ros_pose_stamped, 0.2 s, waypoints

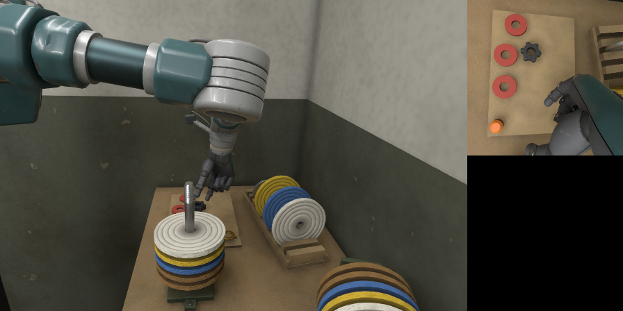R 439 -59 133, -54 -19 -82, 65 52 -55, 39, tips 15 10 124, 15 84 125, 6 43 75, -10 40 66, -21 39 59. Base. Camera 135 -718 527, 48 80 -36, 86 -50 4
pose: {position: {x: 0.4386, y: -0.0587, z: 0.1334}, orientation: {x: -0.436, y: -0.848, z: 0.219, w: 0.208}}
gripper: {position: 0.0391}
thumb: {thumb_x: 0.0152, thumb_y: 0.0096, thumb_z: 0.1243}
index: {index_x: 0.0150, index_y: 0.0839, index_z: 0.1252}
middle: {middle_x: 0.0065, middle_y: 0.0434, middle_z: 0.0745}
ring: {ring_x: -0.0101, ring_y: 0.0400, ring_z: 0.0661}
little: {little_x: -0.0211, little_y: 0.0395, little_z: 0.0593}
base: {forward: 0.0000, left: 0.0000, turn_left: 0.000}

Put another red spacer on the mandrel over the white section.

pose: {position: {x: 0.4310, y: -0.0004, z: 0.1162}, orientation: {x: -0.287, y: -0.937, z: 0.154, w: 0.127}}
gripper: {position: 0.0386}
thumb: {thumb_x: 0.0152, thumb_y: 0.0097, thumb_z: 0.1243}
index: {index_x: 0.0150, index_y: 0.0841, index_z: 0.1252}
middle: {middle_x: 0.0065, middle_y: 0.0434, middle_z: 0.0746}
ring: {ring_x: -0.0101, ring_y: 0.0401, ring_z: 0.0654}
little: {little_x: -0.0208, little_y: 0.0395, little_z: 0.0595}
base: {forward: -0.0001, left: 0.0000, turn_left: 0.000}
